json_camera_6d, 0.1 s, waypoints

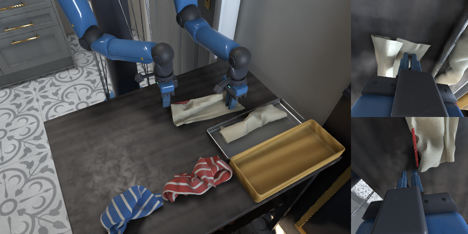R -40 -59 1051, 1 65 76, 29 72 -62, 14. L 217 -49 1066, 1 66 75, 46 67 -59, 9. Base. Camera 790, -1 -65 -76
{"right": {"position": [-0.040, -0.059, 1.051], "rotation": [0.956, -0.227, 0.186, 0.294, 0.724, -0.624], "gripper": 0.014}, "left": {"position": [0.217, -0.049, 1.066], "rotation": [0.888, -0.353, 0.294, 0.459, 0.665, -0.589], "gripper": 0.009}, "base": [0.000, 0.000, 0.000]}

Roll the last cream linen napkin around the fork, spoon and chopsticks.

{"right": {"position": [-0.031, -0.048, 1.042], "rotation": [0.956, -0.229, 0.185, 0.294, 0.724, -0.623], "gripper": 0.014}, "left": {"position": [0.217, -0.048, 1.068], "rotation": [0.888, -0.353, 0.294, 0.459, 0.666, -0.587], "gripper": 0.010}, "base": [0.000, 0.000, 0.000]}
